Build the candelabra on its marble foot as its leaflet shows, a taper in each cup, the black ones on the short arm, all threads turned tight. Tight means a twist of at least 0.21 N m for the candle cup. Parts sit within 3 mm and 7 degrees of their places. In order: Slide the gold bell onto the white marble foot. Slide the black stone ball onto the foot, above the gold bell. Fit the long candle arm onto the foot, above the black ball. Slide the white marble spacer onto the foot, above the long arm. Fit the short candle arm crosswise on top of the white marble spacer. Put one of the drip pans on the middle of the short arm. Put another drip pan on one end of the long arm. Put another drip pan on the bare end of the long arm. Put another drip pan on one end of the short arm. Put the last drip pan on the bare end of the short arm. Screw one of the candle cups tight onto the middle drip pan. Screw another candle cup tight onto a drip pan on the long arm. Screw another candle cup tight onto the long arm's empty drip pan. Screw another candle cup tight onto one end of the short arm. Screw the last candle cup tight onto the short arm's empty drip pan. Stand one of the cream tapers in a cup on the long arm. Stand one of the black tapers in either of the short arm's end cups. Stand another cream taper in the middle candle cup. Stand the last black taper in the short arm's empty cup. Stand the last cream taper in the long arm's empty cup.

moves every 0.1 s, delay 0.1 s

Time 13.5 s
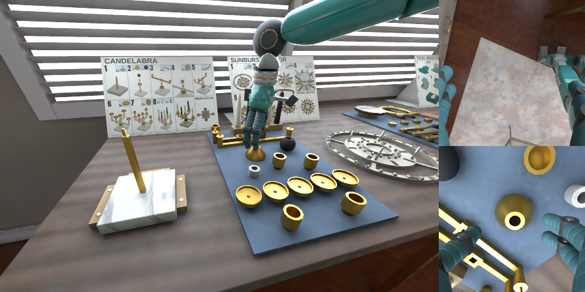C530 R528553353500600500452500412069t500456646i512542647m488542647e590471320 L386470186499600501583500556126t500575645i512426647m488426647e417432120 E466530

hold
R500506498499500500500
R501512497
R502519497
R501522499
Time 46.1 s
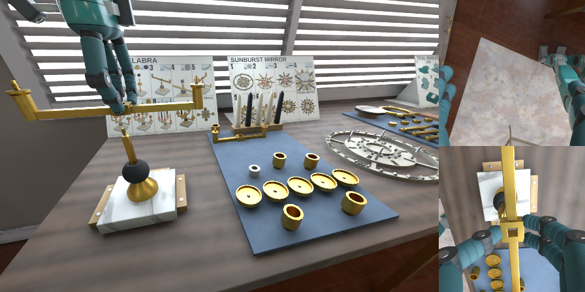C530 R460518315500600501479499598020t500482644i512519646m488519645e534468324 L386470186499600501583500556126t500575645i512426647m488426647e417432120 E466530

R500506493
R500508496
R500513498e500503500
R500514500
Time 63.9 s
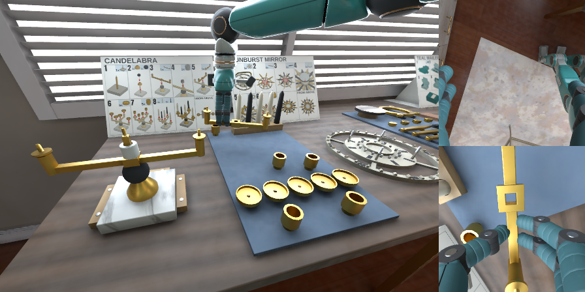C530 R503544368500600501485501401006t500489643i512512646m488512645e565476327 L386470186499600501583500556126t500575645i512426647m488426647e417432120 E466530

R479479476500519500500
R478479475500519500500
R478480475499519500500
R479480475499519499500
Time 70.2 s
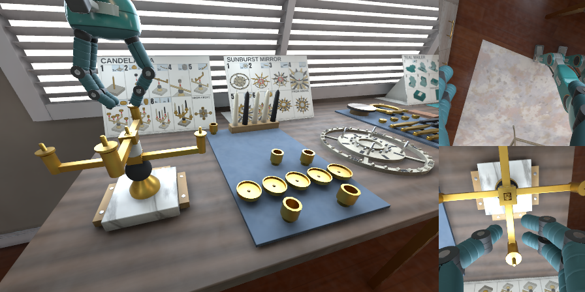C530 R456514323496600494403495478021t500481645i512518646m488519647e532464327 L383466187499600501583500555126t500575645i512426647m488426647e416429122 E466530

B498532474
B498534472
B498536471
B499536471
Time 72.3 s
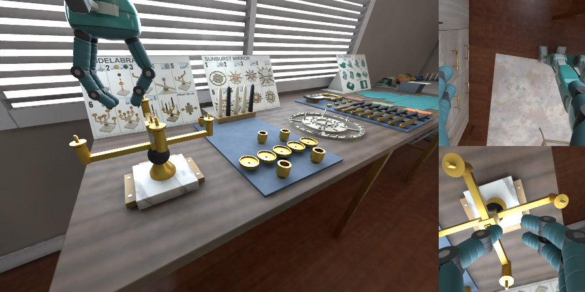C530 R460518322496600494403495477021t500481645i512518646m488519647e536468325 L389470185499600501583500556126t500575645i512426647m488426647e421433120 E466530

R524496510500509500500t500481500i500519500m500518500
R539505515500512499500
R548508519500515499500i500507500
R551509520500516499500
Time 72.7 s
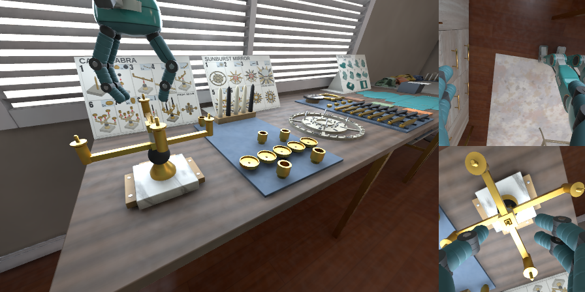C530 R470517326496600495401495490056t500463645i512536646m488536647e547468327 L389471185499600501583500556126t500575645i512426647m488426647e421433120 E466530

R551509520500516499500
R550509520500515499500e549496497
R550509520500515499500
R550509520500516499500
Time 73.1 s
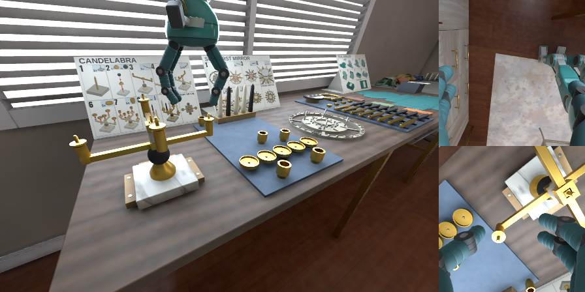C530 R492521334496600496401496514060t500460645i512538646m488538647e568468328 L389470185499600501583500556126t500575645i512426647m488426647e421433120 E466530

R551510520500516499500
R551509521500516499500
R551509521500516499500
R550510520500515499500
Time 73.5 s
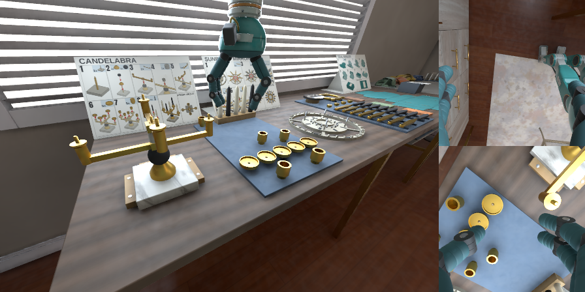C530 R515525343496600497407497537060t500460645i512538646m488538647e588466323 L389471185499600501583500556126t500575645i512426647m488426647e421433120 E466530

R550510520501515499500
R551509520501516499500e530486482
R550509520500516499500e524486484
R550510521500516499500
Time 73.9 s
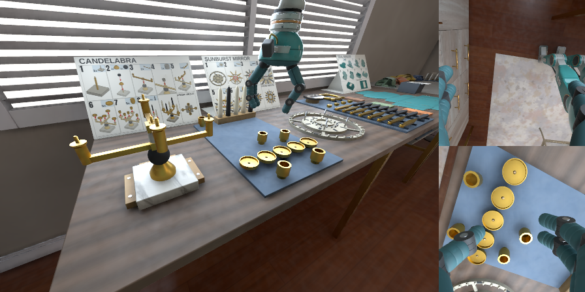C530 R537529352497600499419498558060t500460645i512538646m488538647e603461316 L389471185499600501583500556126t500575645i512426647m488426647e421433120 E466530

R550512520500516499500
R548515519501516499500
R544524518501517499500
R540532516500517499500
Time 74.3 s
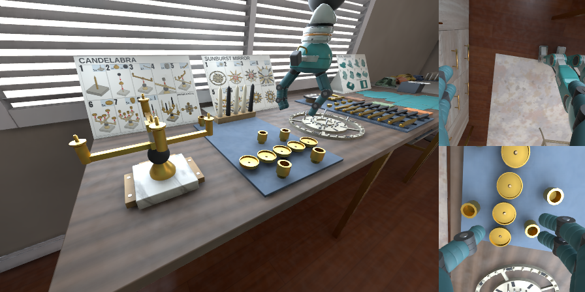C530 R559534360498600500435499576060t500460645i512538646m488538647e611457310 L389470185499600501583500556126t500575645i512426647m488426647e421432120 E466530

R532539513500516499500
R524541510500515499500
R515533506500511499500
R509521503500507499500
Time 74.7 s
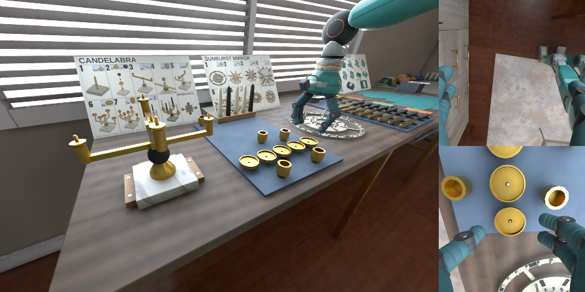C530 R573550366499600500455500589061t500460645i512538646m488538647e612462310 L389470185499600501583500556126t500575645i512426647m488426647e421432120 E466530

R504510501
R501503500
hold
hold
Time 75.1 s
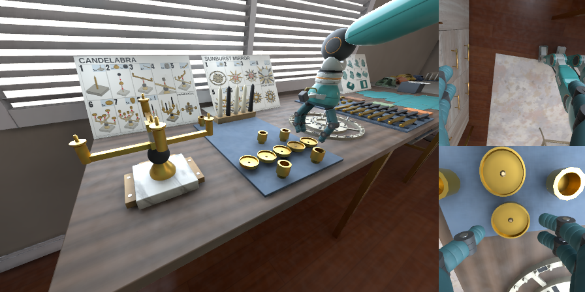C530 R576555367500600500461500592061t500460645i512538646m488538647e611465310 L389470185499600501583500556126t500575645i512426647m488426647e421432120 E466530

hold
R500506498501500500500
R501513497
R501517497
R501515499
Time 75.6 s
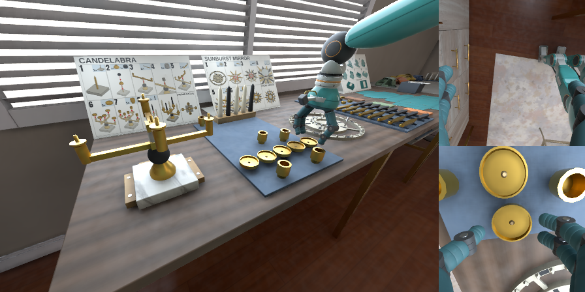C530 R576558366500600500461500592061t500460645i512538646m488538647e611466310 L389470185499600501583500556126t500575645i512426647m488426647e421432120 E466530

R500509499
R500503500
hold
hold
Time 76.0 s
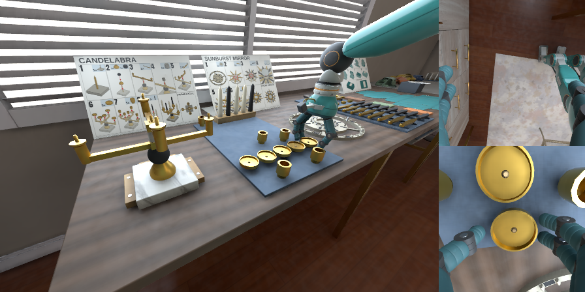C530 R576562366500600500461500592061t500460645i512538646m488538647e611468311 L389470185499600501583500556126t500575645i512426647m488426647e421432120 E466530

Rt500504500i500496500m500496500
Rt500512500i500488500m500488500
Rt500512500m500488500
Rt500511500i500489500m500489500
Rt500504499i500497499m500497499
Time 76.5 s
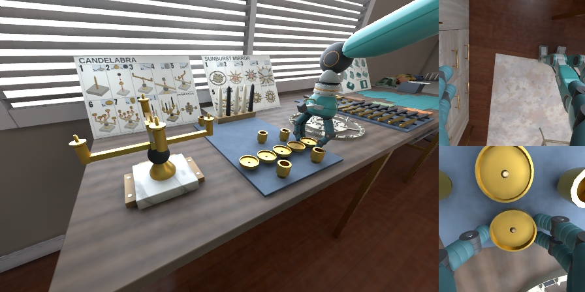C530 R576562366500600501461499592046t500468645i512531647m488531647e611468311 L389470185499600501583500556126t500575645i512426647m488426647e421432120 E466530

Rt500512496i500491497m500491497
Rt500520493i500485496m500484495
Rt500520493
R500499500t500522493i500482495m500482495
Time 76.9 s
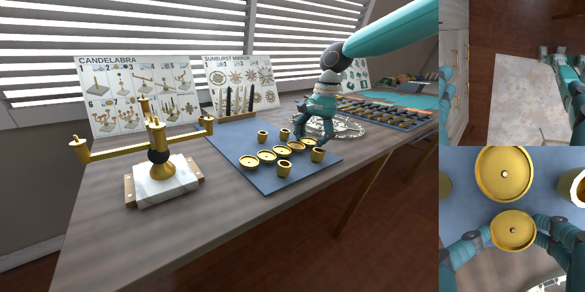C530 R576562366500600500461500592044t500469645i512530646m488530647e611468311 L389470185499600501583500556126t500575645i512426647m488426647e421432120 E466530

R500494500i500482496
R498487499t500521494m500481495
R489480494500495500500
R478477489500490500500
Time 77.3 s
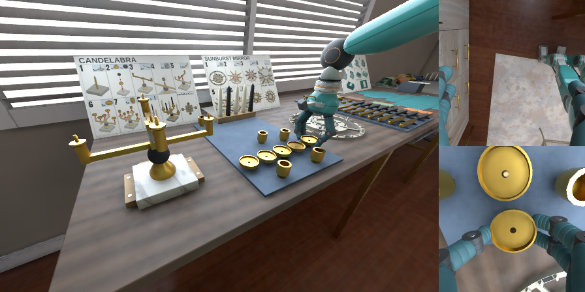C530 R576560366500600501461500592043t500470645i512530646m488530646e611467310 L389470185499600501583500556126t500575645i512426647m488426647e421432120 E466530

R468477484500487500500e498489501
R460478481500486500500e494491504
R457479478499486500500
R457479478500486500500
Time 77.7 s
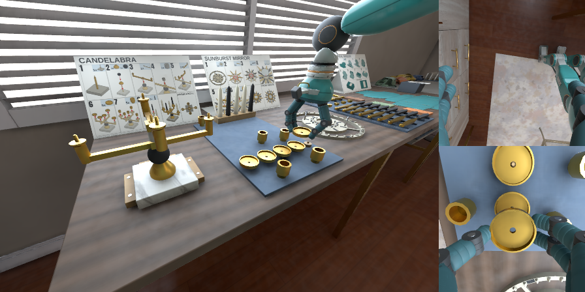C530 R563550360500600501445499584043t500470645i512530646m488530646e611462311 L389470185499600501583500556126t500575645i512426647m488426647e421432120 E466530

R457480478500486500500
R457479478499486500500
R456479478499485500500
R457480479500485500500
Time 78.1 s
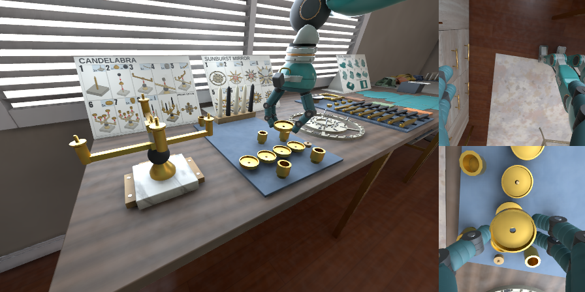C530 R544541350500600500429500570043t500470645i512530646m488530646e606463314 L389470185499600501583500556126t500575645i512426647m488426647e421433120 E466530

R457479479500486500500
R457479478500486500500e473502515
R457480479500486500500
R456481480499486500500
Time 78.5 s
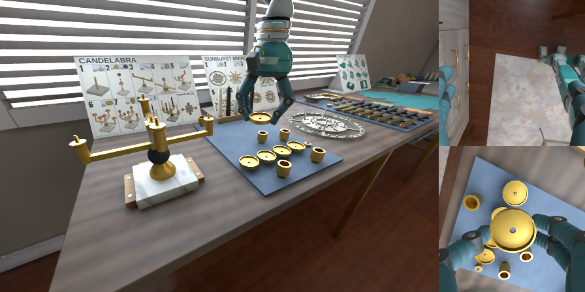C530 R525532341500600501415500553043t500470645i512530646m488530646e596465320 L389470185499600501583500556126t500575645i512426647m488426647e421433120 E466530

R454481483499485500500
R453483486500485500500
R451486489500485500500
R449488492500485500500
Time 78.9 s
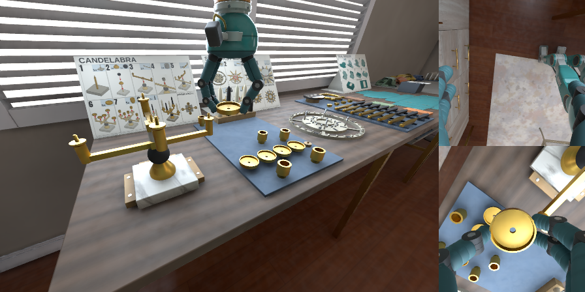C530 R505524333500600500406500533043t500470645i512530646m488530646e579467326 L389470185499600501583500556126t500575645i512426647m488426647e421432120 E466530

R449491496500485500500
R449493500500485501500e450498501
R451495503500486501500
R455497505501487500500
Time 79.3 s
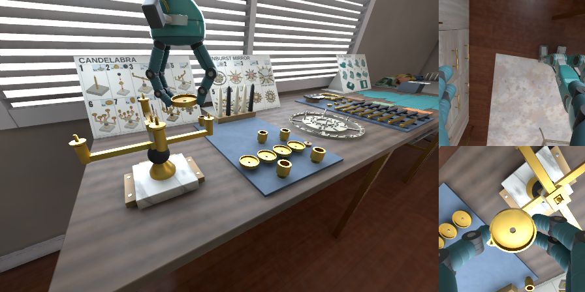C530 R483520331500600499401500511043t500470645i512530646m488530646e556468328 L389470185499600501583500556126t500575645i512426647m488426647e421432120 E466530

R467500505501490500500
R479500504501494501500
R491500503
hold
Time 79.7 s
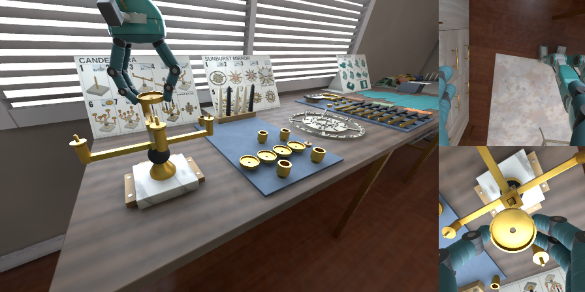C530 R468519333500600500400500496043t500470645i512530646m488530646e541467326 L389470185499600501583500556126t500575645i512426647m488426647e421432120 E466530

R500499500
hold
R500500499499500500500
R501502495497500500500
R503504490496500500500
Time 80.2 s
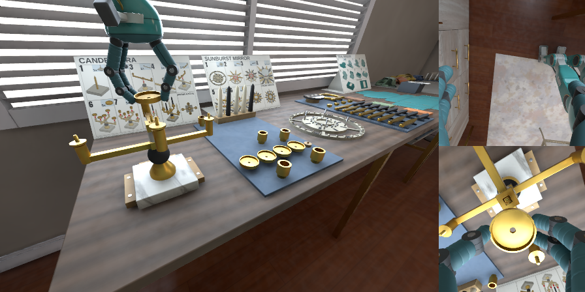C530 R467519333500600500400500495043t500470645i512530646m488530646e541467326 L389470185499600501583500556126t500575645i512426647m488426647e421432120 E466530

R504505488495500500500
R504505489495500499500
R502505492496500499500
R501505495498500500500
